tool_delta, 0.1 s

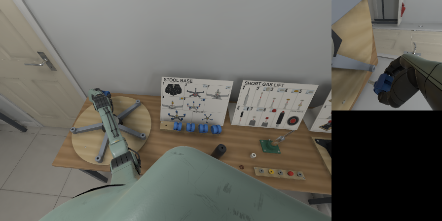R -404 732 651, 15 58 80, -98 0 19, 41, tips 19 25 149, 31 85 150, 8 85 150, -13 51 68. Base. Head -61 54. Camera 1625, 0 81 58, 100 0 0

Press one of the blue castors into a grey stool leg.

R493545508497500498486t502532491i497483495m500484494r500499500 B500500500
